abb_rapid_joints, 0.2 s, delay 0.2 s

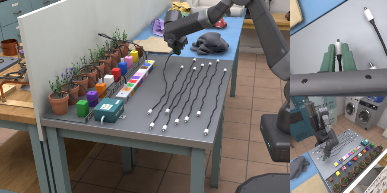R joints 25 43 71 -37 61 -62, 545 -414 65, -9 -54 -84, -82 52 -25, 12. Torso joints 281. Base. Camera 535 1300 640, 9 -90 -43, -100 -9 -3
MoveAbsJ [25.1,42.8,71.4,-36.7,61.2,-62.1], vmax, fine, tool0;
g_MoveTo 11.8;
Set_torso [280.8];
Set_base [0.0,0.0,0.0];

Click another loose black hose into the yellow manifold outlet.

MoveAbsJ [25.3,41.3,67.2,-24.4,62.1,-56.8], vmax, fine, tool0;
g_MoveTo 0.4;
